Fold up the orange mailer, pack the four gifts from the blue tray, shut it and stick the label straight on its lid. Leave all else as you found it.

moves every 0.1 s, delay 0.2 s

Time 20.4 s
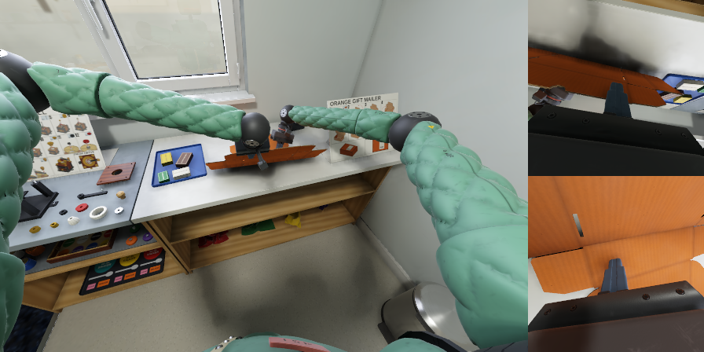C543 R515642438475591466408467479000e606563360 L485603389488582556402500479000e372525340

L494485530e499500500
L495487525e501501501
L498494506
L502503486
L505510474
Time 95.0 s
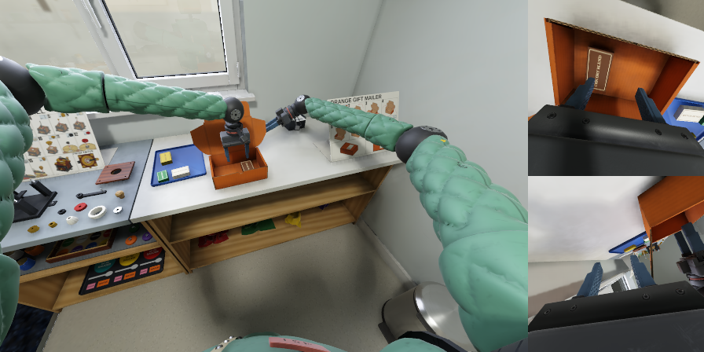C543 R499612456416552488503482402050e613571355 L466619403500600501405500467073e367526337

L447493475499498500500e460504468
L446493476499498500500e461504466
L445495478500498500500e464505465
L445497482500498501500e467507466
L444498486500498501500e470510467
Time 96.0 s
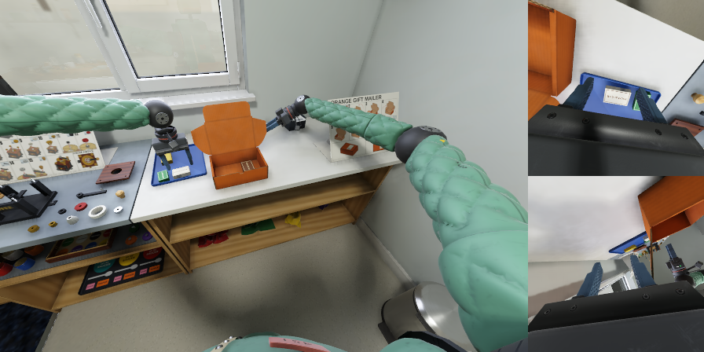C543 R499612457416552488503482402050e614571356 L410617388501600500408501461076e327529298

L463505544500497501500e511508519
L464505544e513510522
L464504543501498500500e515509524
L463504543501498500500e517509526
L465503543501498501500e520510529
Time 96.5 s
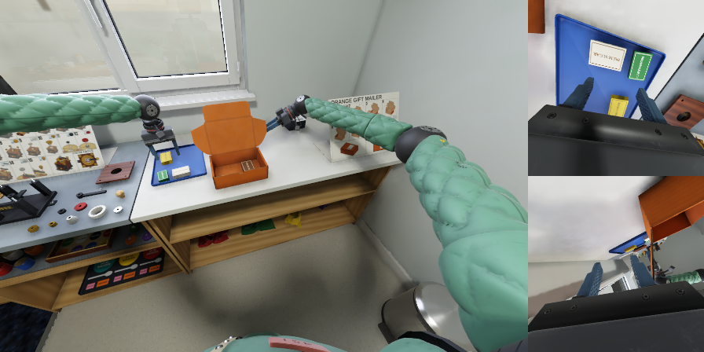C543 R499612457416552488503482402050e614571356 L389620409500600500409500457076e328532300

L469503538501498501500e520511528
L476503532e519512526
L486500518e514509519
L497498506
hold
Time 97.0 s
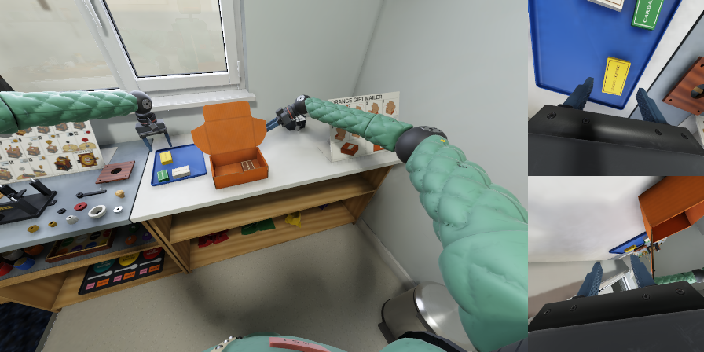C543 R499612456416552488503482402050e614571355 L373623429500600500411501455076e334535309

hold
hold
L501499499
L502499499
hold
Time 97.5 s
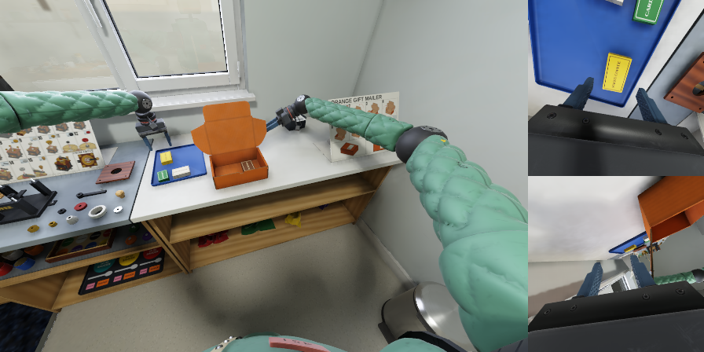C543 R499612456416552488503482402050e614571355 L372622430500600501411500455076e335535310

L502498499
hold
hold
L501508499500500500496
L501520499500500500488
L500532499e510518515
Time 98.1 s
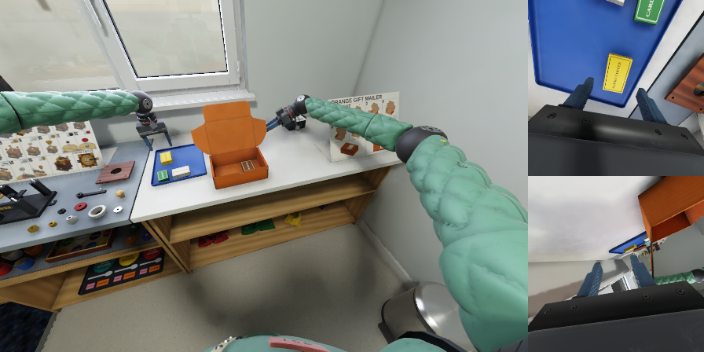C543 R499612456416552488503482402050e614571355 L373623430500600501411500455076e335535310

L500535499e511518516
L501530498
L501519498
L501508499
L501501499
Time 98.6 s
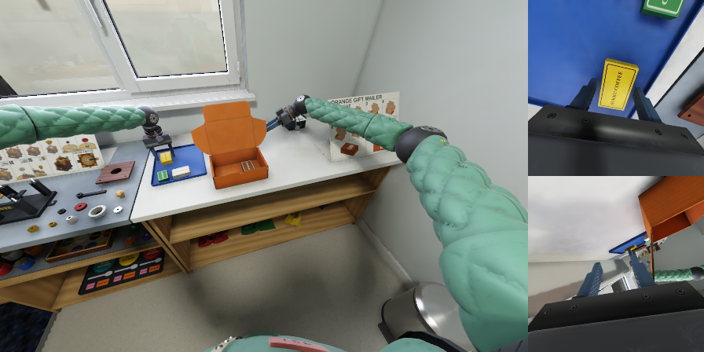C543 R499612456416552488503482402050e614571355 L373639429500600501411500455064e337541313

hold
L501498499500500500484
L501498499
hold
hold
L501498499500500500497
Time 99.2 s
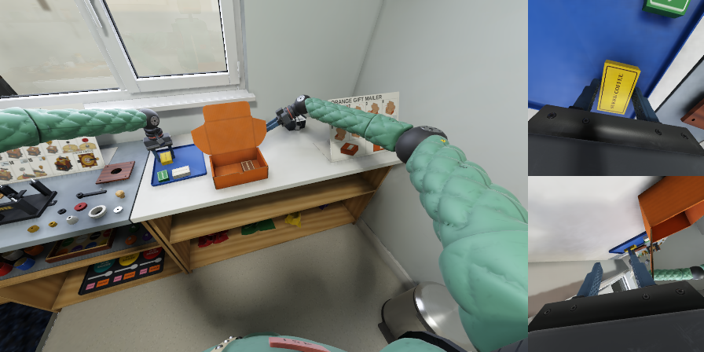C543 R499612456416552488503482402050e614571355 L373641430500600501411501455049e337543313

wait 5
L501497498
hold
hold
hold
L500486499
L502474498
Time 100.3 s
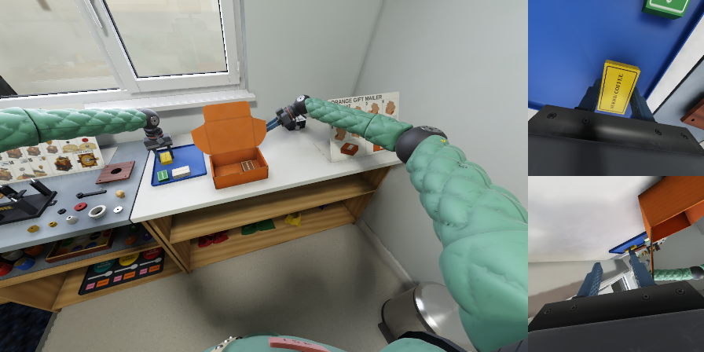C543 R499612456416552488503482402050e614571355 L373640429500600501411501455049e337543313

L509461490e501487499
L517456480500501500500e498483495
L524456471500502500500e494483489
L530462465500503500500e494486489
L533473460e495490491
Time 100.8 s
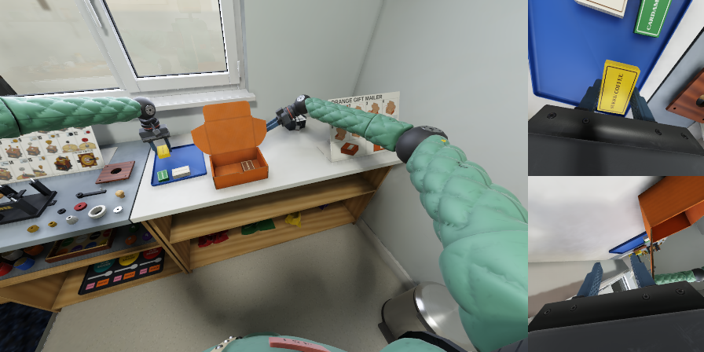C543 R499612456416552488503482402050e614571355 L377625424500600501410501456049e334536309

L536482457499502500500e495493491
L538491455499502500500e496495493
L540496454499503500500
L540498453
L540499455500502500500
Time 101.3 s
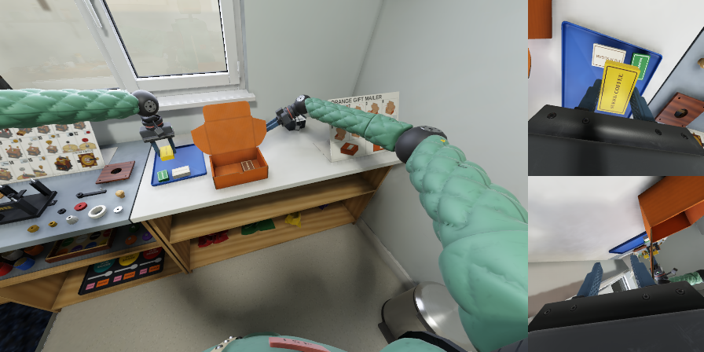C543 R499612457416552488503482402050e614571356 L395615404500600501409501459049e328529299

L545499465500503500500e508497511
L552499476e518493524
L558499491499502500500e528492537
L559500504499503500500e534496544
L557500514e539498547
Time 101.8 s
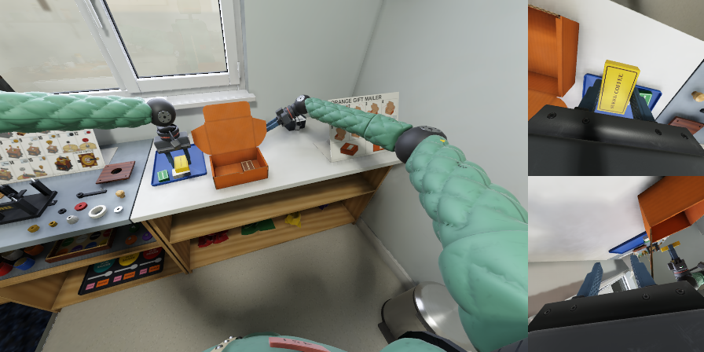C543 R499611457416552488503482402050e614571356 L418615387500600501407500463049e329527300

L556502518500502499500e542500547
L554504521500502499500e544503546
L550506524500503500500e545507544
L542506522e542508538
L532504517e534508529
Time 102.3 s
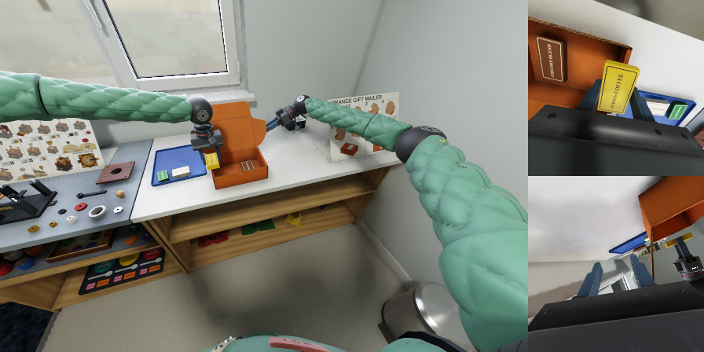C543 R499612456416552488503482402050e613571356 L447617395500600500406500467049e347524320

L517500509501501499500e519506516
L506499502
hold
hold
hold
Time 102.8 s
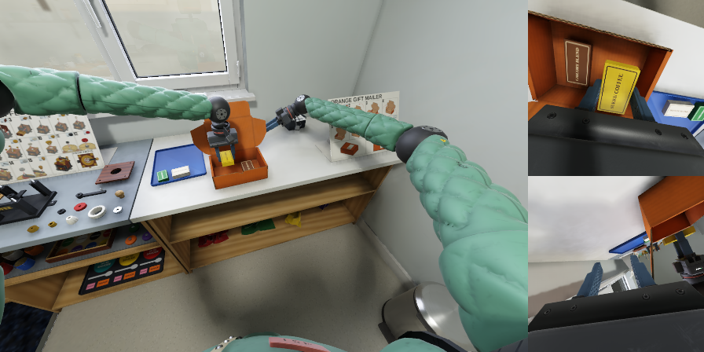C543 R499612456416552488503482402050e613571355 L458619401500600500405500469049e359525330

hold
L500500500
L499500500
L499499499
hold
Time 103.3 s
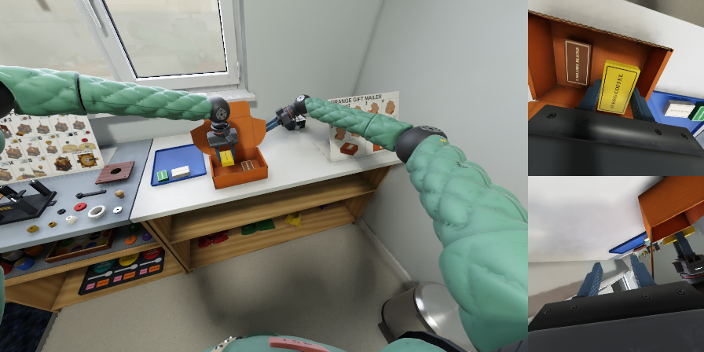C543 R499612456416552488503482402050e613571355 L457619402500600500405501469049e359525331

hold
hold
L500508499
L499518499
L499531499
L499536500e508523511
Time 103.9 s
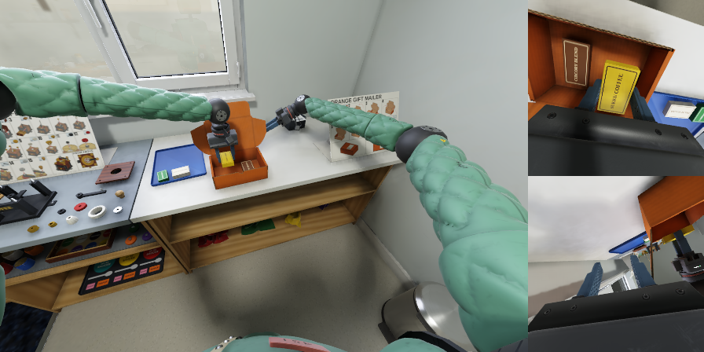C543 R499611456416552488503482402050e613571355 L457622402500600500405501469049e358526331

L500535499e509521511
L500525499e508517509
L500518498e506516507
L499513498500500500515e506512506
L499506499e505509505
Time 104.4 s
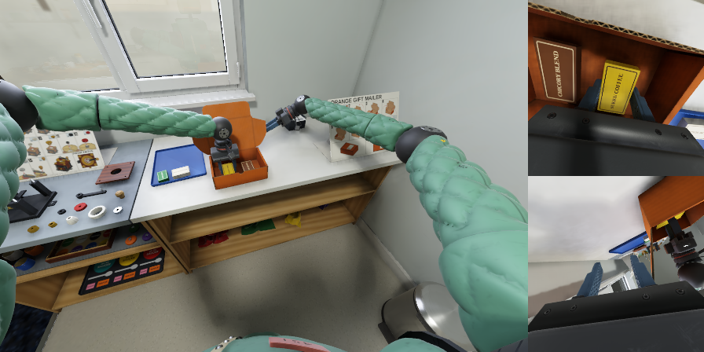C543 R499612456416552488503482402050e613571355 L457638402500600500405500469049e360534334

hold
hold
hold
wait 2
L500487499
L500474499501500500504
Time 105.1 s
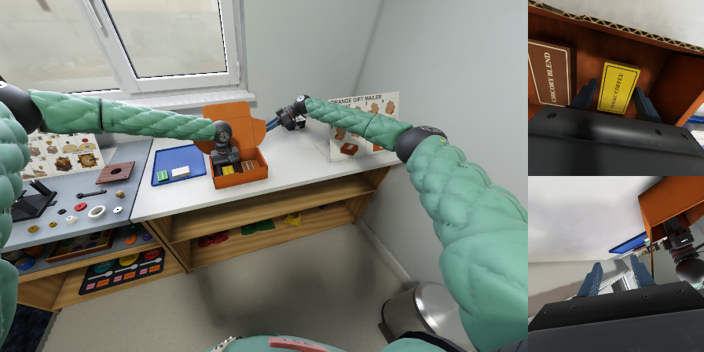C543 R499612456416552488503482402050e613571355 L457641402500600500405501469064e360536334

L498458498501502500500
L493450494500505500500e495480492
L479456487500513500500
L465469479500522500507
L454482474500528500500
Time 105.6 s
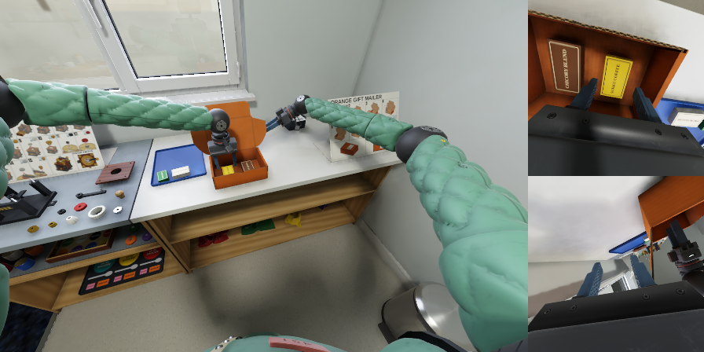C543 R499612456416552488503482402050e613571355 L456626401501600501404501472064e357529330

L451488474499530500500e464505467
L448493479499531501500e467505467
L448495484500531501500e470509468
L447498488500531501500e471513468
L446498492500531500500e474512469
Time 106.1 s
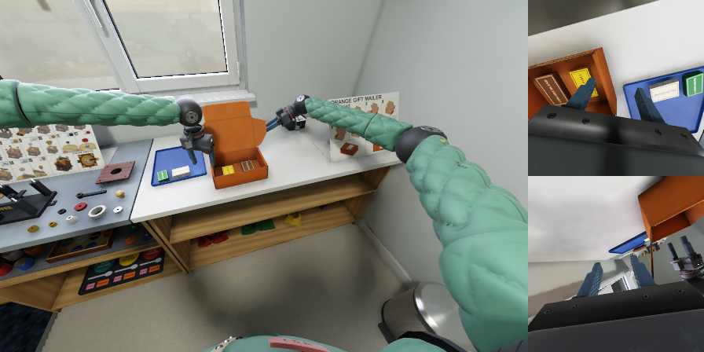C543 R499612456416552488503482402050e614571356 L434616390501600501402501520071e338527312

L451498502500530500500e483510479
L457499513500531501500e492509491
L470504528500531501500e505508510
L482509538500530501500e514507523
L496513535500525501500
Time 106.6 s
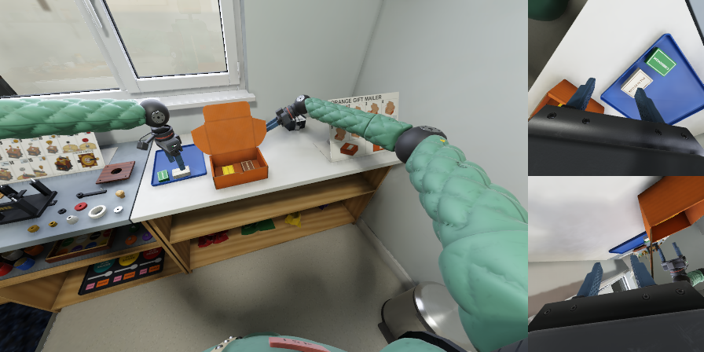C543 R499611457416553488503482402050e614571356 L408616389501600500427501568071e325532296

L503514525500519500500
L504508512501510500500
L502502503
hold
hold
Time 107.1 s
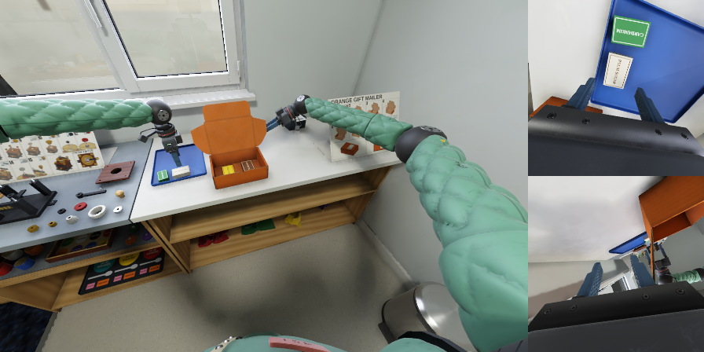C543 R499612456416552487503482402050e614571355 L403623403501600499459501591071e330535304

hold
hold
L502498499
L502497499
L502497499
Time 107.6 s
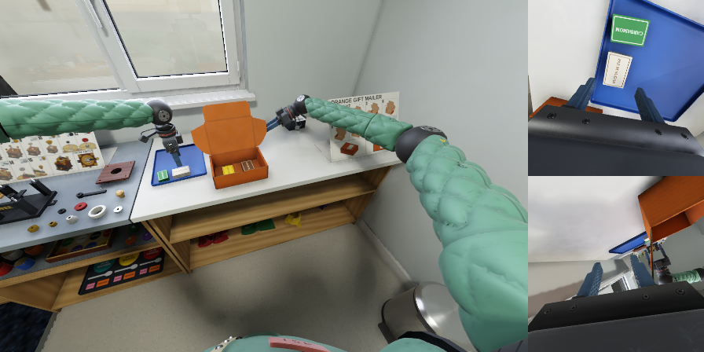C543 R499612457416552488503482402050e614571356 L403623404501600500459500591071e330535304

hold
hold
L501509499500500500497
L502520499
L502532498e509515515
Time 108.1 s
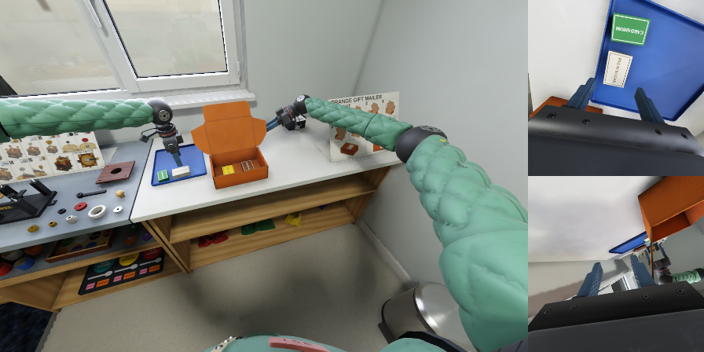C543 R499611457416552488503482402050e614571356 L404622404501600500459500591071e330535304

L502536499500500500491e510515516
L502530499
L502520498
L501508498
hold
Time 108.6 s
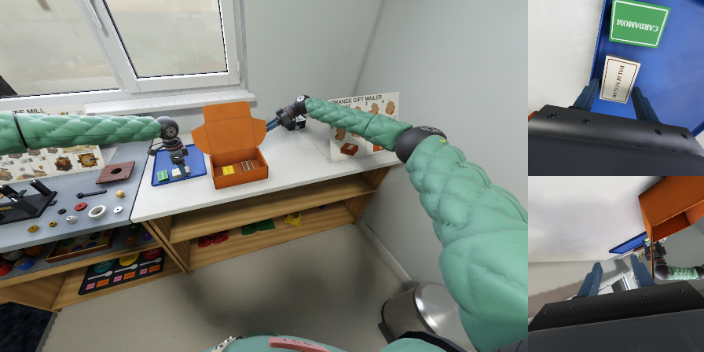C543 R499612456416552488503482402050e614571355 L404639404501600500459501591059e332540307

hold
L501498500500500500489
L501498500
hold
hold
hold
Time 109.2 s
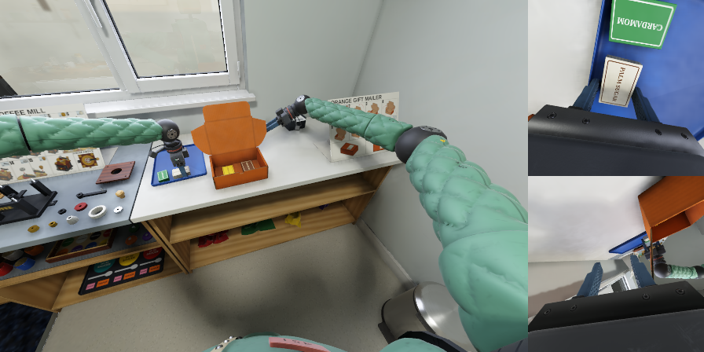C543 R499612456416552488503482402050e614571356 L404640404501600500459501591057e332542308

hold
hold
hold
L500497498
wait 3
L501487499
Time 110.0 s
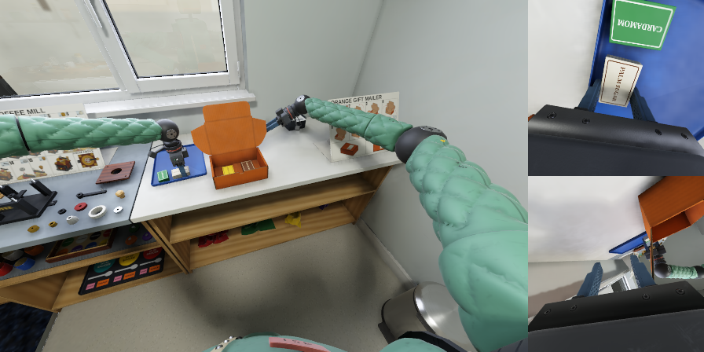C543 R499612456416552488503482402050e614571356 L404640403501600500459501591049e332542307

L501474498500499500500
L500458495500495500500e499486496
L498450489500489501500e497481492
L498449479500482501500e493481486
L501458470500478500500
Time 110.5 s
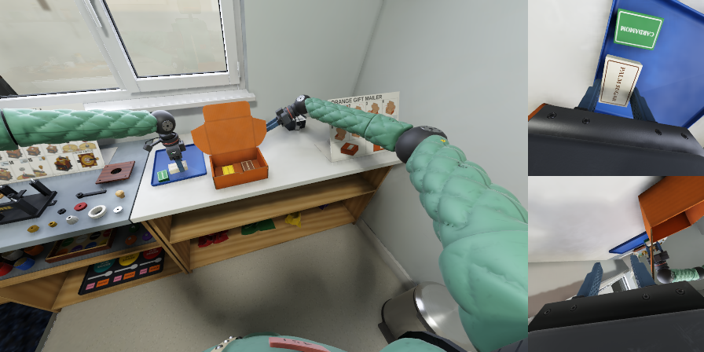C543 R499612456416552488503482402050e614571355 L404628402501600500454501589049e330538305

L515476464500476500500
L532490465500475500500
L547499480499476500500e517493523
L557499496499476500500e529491539
L561499507499476500500e537491547
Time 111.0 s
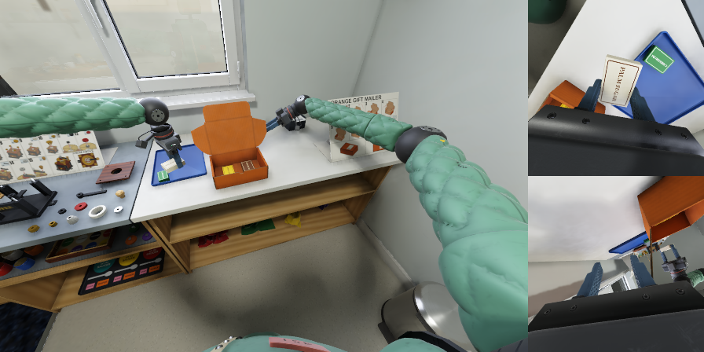C543 R499611457416553488503482402050e614571356 L412615387501600501423500564049e326531297

L560500510500477500500e539495547
L556500515500477500500e542496546
L555501519500477500500e546499547
L554503523500476499500e549502546
L554503525501476499500e551503544
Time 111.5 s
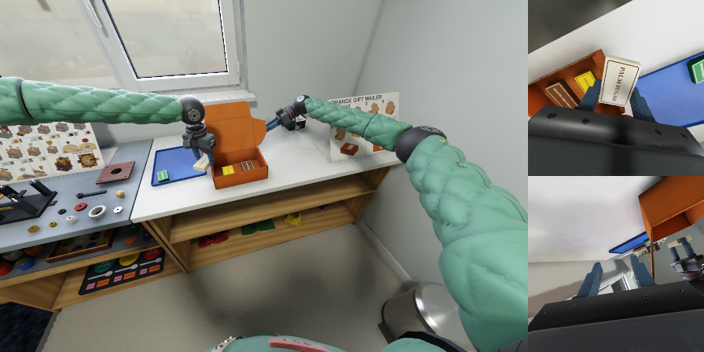C543 R499612456416552488503482402050e613571356 L441615392500600500404500526049e341526316

L554503526501477500500e553504542
L553503525500478500500e553506539
L551503525500478500500e554507536
L547502523501479500500e550508531
L529500514501487500500e534507520
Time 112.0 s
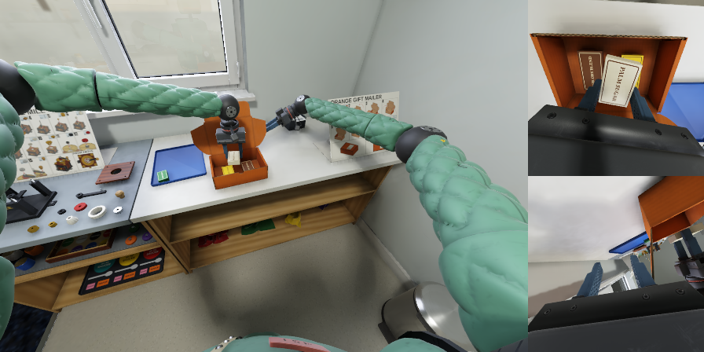C543 R499612456416552488503482402050e613571355 L468618406500600500401500485049e365525335

L510499504501495499500
hold
hold
hold
hold
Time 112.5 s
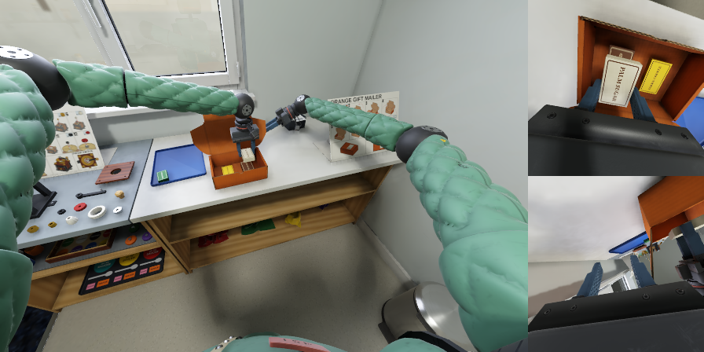C543 R499612456416552488503482402050e613571355 L478619411500600501405500469049e378525342

L499499500
L498499499
L497499499
hold
L499498499
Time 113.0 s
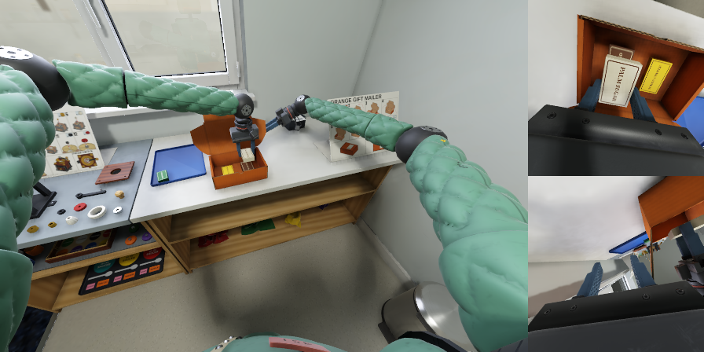C543 R499612456416552488503482402050e613571355 L478619411500600501405501469049e377525342

hold
L500503499
L500511499
L500523499
L500533499e509523509
L500532499
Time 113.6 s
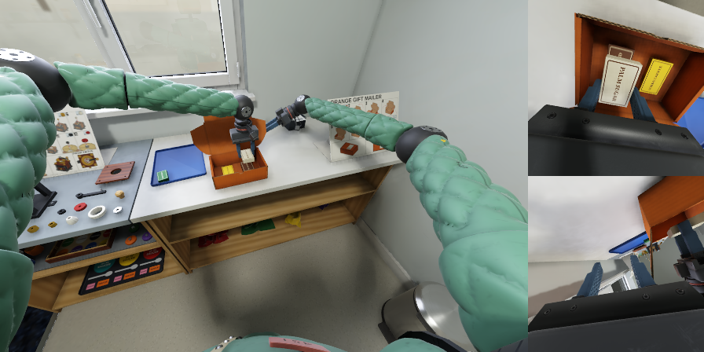C543 R499612456416552488503482402050e613571355 L478621411500600501405501469049e377527343

L499522498
L499511499500500500515
hold
hold
hold
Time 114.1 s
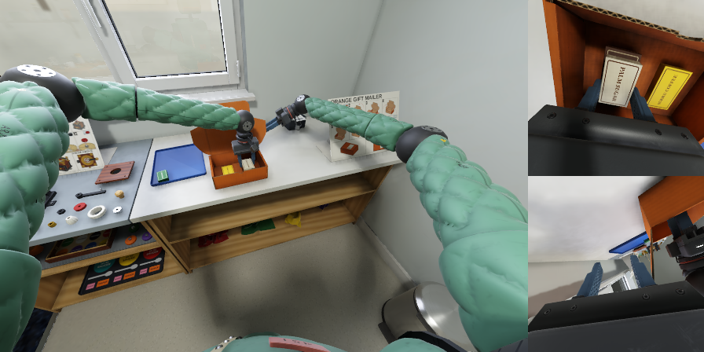C544 R499612456416552488503482402050e613571355 L478635411500600501405500469049e379533345

hold
hold
hold
L500487498
L498475498
L490463494500499500500e493486494
